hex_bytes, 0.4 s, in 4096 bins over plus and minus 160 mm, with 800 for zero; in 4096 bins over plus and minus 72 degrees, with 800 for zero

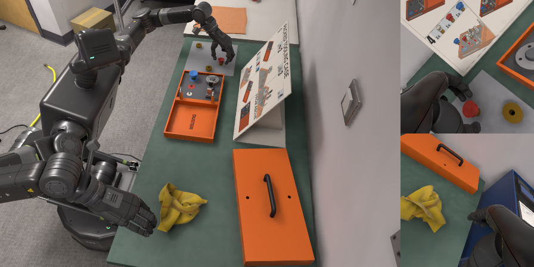R -175 712 322, 0 100 0, 99 0 -16, 96, tips 15 -12 123, 21 106 124, 4 106 125, -13 107 122, -28 104 102. L 99 827 1143, 0 100 0, -91 0 42, 44, tips 15 -18 124, 24 -76 125, 7 -77 125, -10 -40 66, -21 -39 60. Base. Camera 862, 0 77 64, 100 0 0

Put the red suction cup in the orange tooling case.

8008008008008008000008008008008008008008008008008008008008008008007FF80280F800800800ABA7FE7988008008737FE80186F801800800800800800800800800800
